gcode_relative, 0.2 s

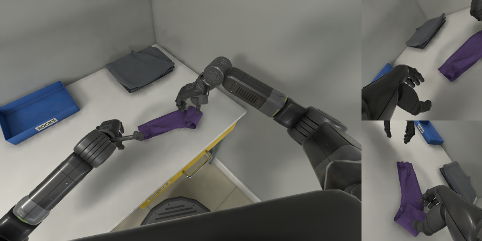R 472 -121 881, -7 -12 -99, 49 86 -14, 44, tips 15 17 124, 21 76 125, 4 76 125, -13 77 122, -27 79 109. L 387 156 874, 9 1 -100, -99 -9 -9, 48, tips 15 -15 125, 21 -79 125, 4 -78 125, -13 -79 121, -27 -81 109. Base. Head -10 56. Camera 65 -12 1433, 54 -10 -83, -17 -99 0

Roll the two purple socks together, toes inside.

T1 G91 G1 X-8.0 Y-11.9 Z-0.8 A7.1 B-4.4 C-0.7 S43.8
